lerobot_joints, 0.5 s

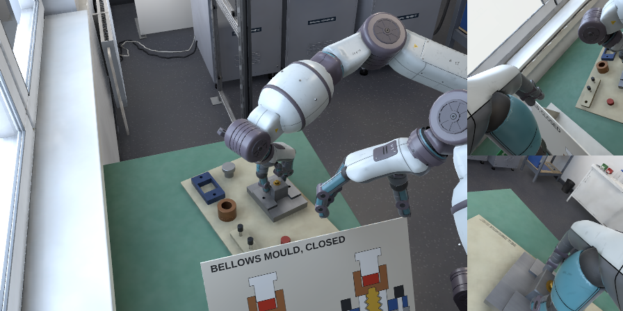R joints 150 10 -122 71 -57 111 3, 785 -58 72, 1 0 -100, -69 -73 -1, 25, tips 22 26 153, 22 86 155, 9 56 79. L joints 151 64 -70 120 90 -101 55, 603 273 344, 0 0 -100, -100 0 0, 119, tips 21 14 152, 30 -130 154, 6 -130 154. Torso joints 276. Camera 728 901 998, 13 -75 -65, -99 -14 -4
{"right_j1.pos": 149.9, "right_j2.pos": 10.2, "right_j3.pos": -121.8, "right_j4.pos": 70.8, "right_j5.pos": -56.7, "right_j6.pos": 110.9, "right_j7.pos": 3.3, "right_grip.pos": 21, "right_thumb_x.pos": 22.0, "right_thumb_y.pos": 26.3, "right_thumb_z.pos": 153.4, "right_index_x.pos": 22.3, "right_index_y.pos": 86.4, "right_index_z.pos": 154.8, "right_middle_x.pos": 9.1, "right_middle_y.pos": 56.1, "right_middle_z.pos": 78.8, "left_j1.pos": 150.7, "left_j2.pos": 64.3, "left_j3.pos": -69.6, "left_j4.pos": 120.0, "left_j5.pos": 89.8, "left_j6.pos": -100.5, "left_j7.pos": 54.8, "left_grip.pos": 100, "left_thumb_x.pos": 21.5, "left_thumb_y.pos": 13.6, "left_thumb_z.pos": 151.9, "left_index_x.pos": 29.9, "left_index_y.pos": -129.6, "left_index_z.pos": 153.6, "left_middle_x.pos": 5.8, "left_middle_y.pos": -130.1, "left_middle_z.pos": 154.5, "t1.pos": 276.5}

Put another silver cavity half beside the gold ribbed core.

{"right_j1.pos": 149.9, "right_j2.pos": 10.2, "right_j3.pos": -121.8, "right_j4.pos": 70.8, "right_j5.pos": -56.7, "right_j6.pos": 111.0, "right_j7.pos": 3.2, "right_grip.pos": 28, "right_thumb_x.pos": 22.1, "right_thumb_y.pos": 19.4, "right_thumb_z.pos": 153.5, "right_index_x.pos": 21.1, "right_index_y.pos": 94.5, "right_index_z.pos": 154.9, "right_middle_x.pos": 9.1, "right_middle_y.pos": 55.1, "right_middle_z.pos": 80.8, "left_j1.pos": 150.7, "left_j2.pos": 64.3, "left_j3.pos": -69.6, "left_j4.pos": 120.0, "left_j5.pos": 89.8, "left_j6.pos": -100.5, "left_j7.pos": 54.8, "left_grip.pos": 100, "left_thumb_x.pos": 21.5, "left_thumb_y.pos": 13.6, "left_thumb_z.pos": 151.9, "left_index_x.pos": 29.9, "left_index_y.pos": -129.6, "left_index_z.pos": 153.6, "left_middle_x.pos": 5.8, "left_middle_y.pos": -130.1, "left_middle_z.pos": 154.5, "t1.pos": 276.5}
